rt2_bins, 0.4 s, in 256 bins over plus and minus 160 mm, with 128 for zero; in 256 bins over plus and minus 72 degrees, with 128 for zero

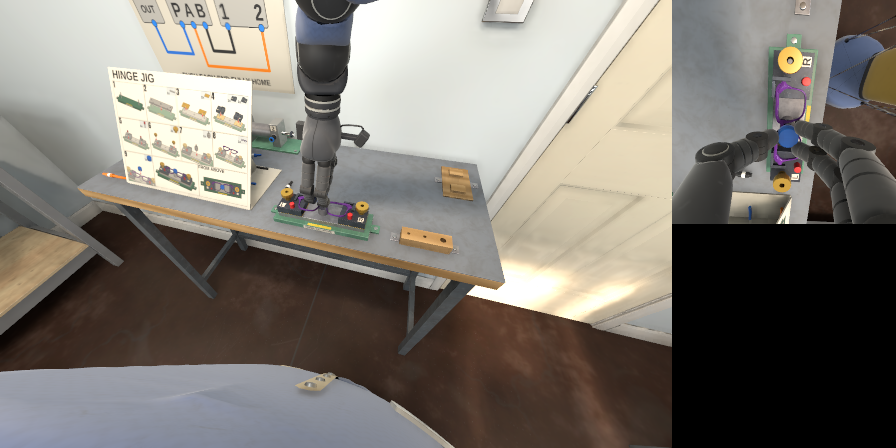R 488 208 89, -1 5 -100, -99 -11 0, 18, tips 0 -18 177, 15 23 178, -15 21 178. Base. Camera 127 28 427, 61 25 -75, 38 -93 0

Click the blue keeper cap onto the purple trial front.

0 128 127 120 128 128 128 250 128 128 128 128 128 128 128 128 128 128 128 128
